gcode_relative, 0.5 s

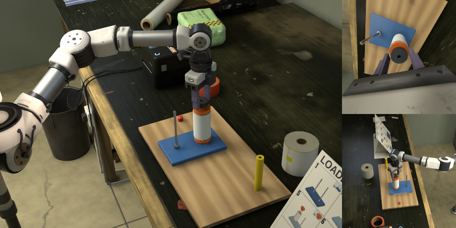R 794 236 196, -1 1 -100, 67 74 0, 52. Camera 605 -952 995, 6 82 -57, 99 -11 -6

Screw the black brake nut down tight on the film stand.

G91 G1 X-0.1 Y0.5 Z-0.3 A0.1 B-0.1 C7.8 S6.5
